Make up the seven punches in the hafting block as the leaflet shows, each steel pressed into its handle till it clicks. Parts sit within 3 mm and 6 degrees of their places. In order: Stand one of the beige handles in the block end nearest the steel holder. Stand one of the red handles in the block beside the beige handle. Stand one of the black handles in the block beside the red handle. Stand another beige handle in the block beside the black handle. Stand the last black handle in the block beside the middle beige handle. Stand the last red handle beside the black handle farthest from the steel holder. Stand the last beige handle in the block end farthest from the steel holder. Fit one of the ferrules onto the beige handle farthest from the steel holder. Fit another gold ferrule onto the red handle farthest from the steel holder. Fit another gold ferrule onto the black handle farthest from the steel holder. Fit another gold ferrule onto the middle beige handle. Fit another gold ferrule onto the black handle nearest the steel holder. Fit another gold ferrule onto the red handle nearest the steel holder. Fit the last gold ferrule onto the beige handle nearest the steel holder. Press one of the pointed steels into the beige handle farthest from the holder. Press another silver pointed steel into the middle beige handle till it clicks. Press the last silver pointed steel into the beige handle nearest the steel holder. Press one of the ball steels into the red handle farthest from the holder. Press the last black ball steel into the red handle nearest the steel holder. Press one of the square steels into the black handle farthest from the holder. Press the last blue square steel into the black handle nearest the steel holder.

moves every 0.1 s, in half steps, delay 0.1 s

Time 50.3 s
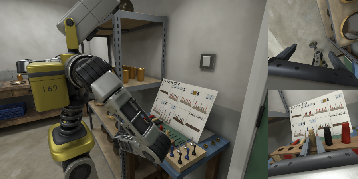C516 R520607429579492561561500421020e512577343 L384589506500600500600500492110e331524458

R500500500499500502515
R500500500500500500511
hold
hold
R500498500
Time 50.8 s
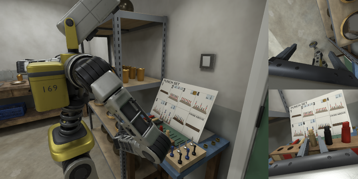C516 R520607429579493561561500421031e512577343 L384589506500600500600500492110e331524458

R500482500
R502462501497502501504
R505440504496502505500
R508428508493500512500e528472490
R512448514487502521500
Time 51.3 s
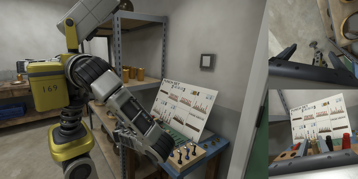C516 R521596429580498560560500420035e516573340 L384589506500600500600500492110e331524458

R516478518483502525500
R517496520481502529500
R517502520480502531500
R517502522480502531500
R516502520479502530500
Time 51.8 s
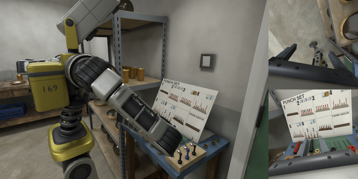C516 R525593435577530556558502419035e521569343 L384589506500600500600500492110e331524458

R514504519479502530500
R514506519480502531500
R514508519480504531500
R514508519480504531500
R512512518480502531500
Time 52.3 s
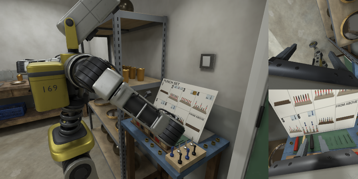C516 R529595440565560546555503417035e524565350 L384589506500600500600500492110e331524458

R513514516479502530500
R512514518479502530500
R512516518480502531500
R512520518480502531500
R510520517480502531500
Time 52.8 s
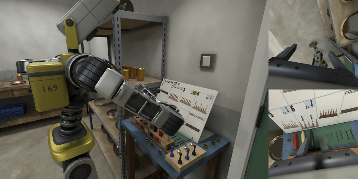C516 R533599445545584531553502415035e526562359 L384589506500600500600500492110e331524458

R511520515480504531500
R511522515479504528500
R510524517479502528500
R510520517480502531500
R509520515481502529500
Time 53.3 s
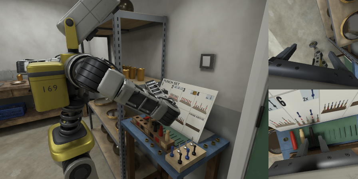C516 R536605450520597512550500414035e526558371 L384589506500600500600500492110e331524458

R509518515485502526500
R504522510490502518500
R502524505494500508500
R500518500
hold
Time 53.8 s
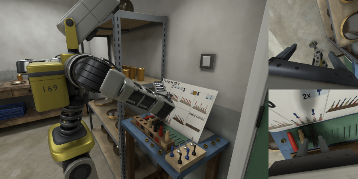C516 R537610452506600503550500413035e524557379 L384589506500600500600500492110e331524458

hold
hold
R502514501
R502526501
R500536500
R497538501
